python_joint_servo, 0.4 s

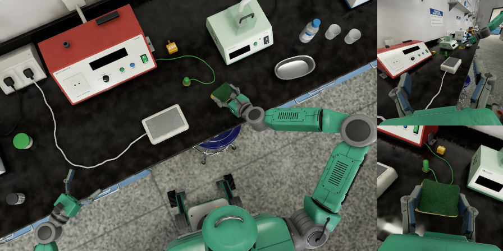R joints 124 38 41 119 28 34 102, 596 -182 120, 75 32 -57, 38 -92 -1, 72. L joints 96 111 80 127 -9 -33 103, 396 413 229, 65 -76 -7, -74 -65 18, 116. Torso joints 225. Base. Camera 265 52 1389, 19 -4 -98, -28 -96 -1
right.servo_j([2.172, 0.662, 0.717, 2.069, 0.483, 0.596, 1.773])
right.gripper.move(0.072)
left.servo_j([1.677, 1.933, 1.401, 2.217, -0.149, -0.571, 1.800])
left.gripper.move(0.116)
torso.move(0.225)
base.move(0.000, 0.000, 0.000)

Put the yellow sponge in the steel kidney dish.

right.servo_j([2.281, 0.798, 0.554, 2.038, 0.516, 0.498, 1.696])
left.servo_j([1.678, 1.933, 1.398, 2.215, -0.147, -0.573, 1.797])
